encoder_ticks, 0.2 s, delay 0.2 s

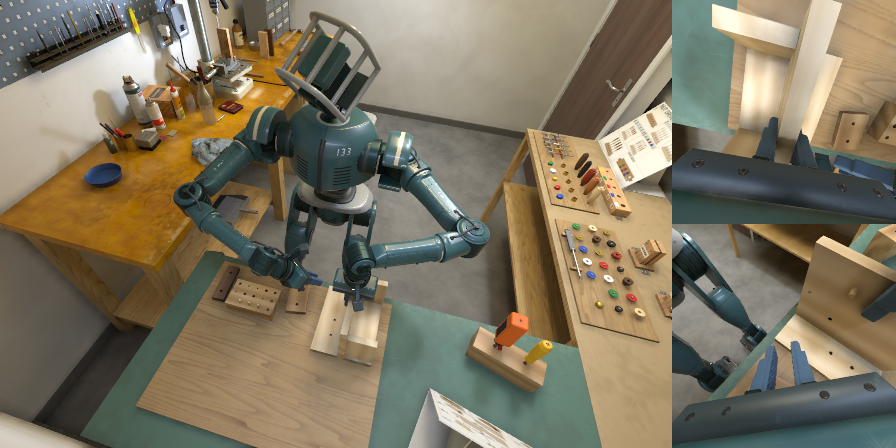R joints 75 23 -89 92 -64 64 -85, 376 62 116, -39 57 -72, 65 72 22, 20. L joints 83 47 -84 110 -95 92 64, 434 187 141, 1 0 -100, 3 -100 0, 18. Torso joints 389. Base. Camera 904 226 978, -66 -14 -74, -27 96 5
2907,2308,1038,3092,1321,2771,1086,20,2990,2584,1093,3295,966,3095,2773,18,389,0,0,2048

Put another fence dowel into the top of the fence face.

3055,2261,913,3090,1192,2880,1260,20,2988,2578,1089,3293,962,3094,2777,0,389,0,0,2048
